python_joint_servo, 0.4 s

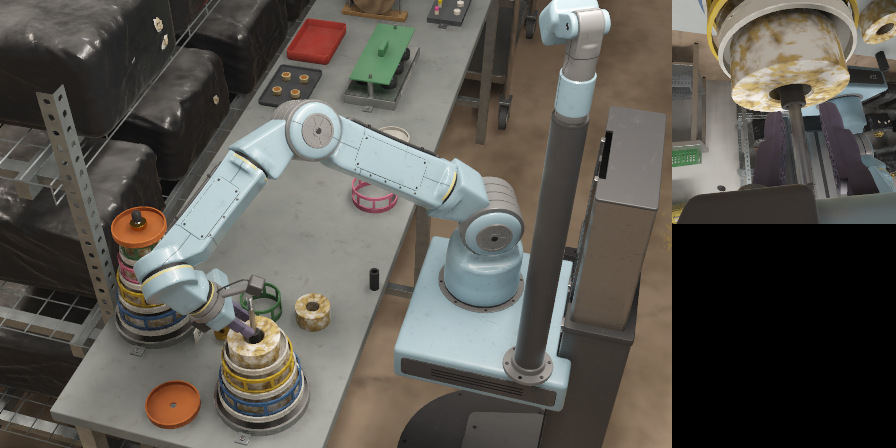R joints -21 50 42 78 -52 115 -5, 402 359 201, -49 -29 -82, 50 -87 1, 26. Torso joints 515. Base. Camera -85 1289 1382, 24 -70 -68, -95 -30 -3
arm.servo_j([-0.369, 0.867, 0.724, 1.363, -0.915, 2.014, -0.090])
arm.gripper.move(0.026)
torso.move(0.515)
base.move(0.000, 0.000, 0.000)

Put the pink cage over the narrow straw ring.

arm.servo_j([-0.272, 0.808, 0.703, 1.396, -0.955, 2.023, -0.218])
arm.gripper.move(0.014)
